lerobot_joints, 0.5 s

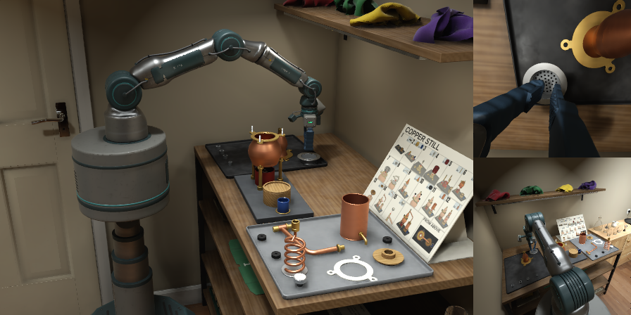R joints -1 65 60 0 55 18, 748 9 61, 0 -1 -100, 29 96 -1, 15. Torso joints 272. Base. Camera -51 -1941 825, 23 90 -36, 97 -25 -2
{"j1.pos": -0.8, "j2.pos": 64.7, "j3.pos": 60.4, "j4.pos": -0.4, "j5.pos": 54.6, "j6.pos": 17.7, "grip.pos": 17, "t1.pos": 272.0, "forward.pos": 0.0, "left.pos": 0.0, "turn_left.pos": 0.0}

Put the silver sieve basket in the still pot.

{"j1.pos": -0.7, "j2.pos": 65.2, "j3.pos": 60.5, "j4.pos": 0.0, "j5.pos": 53.8, "j6.pos": 16.9, "grip.pos": 17, "t1.pos": 272.0, "forward.pos": 0.0, "left.pos": 0.0, "turn_left.pos": 0.0}
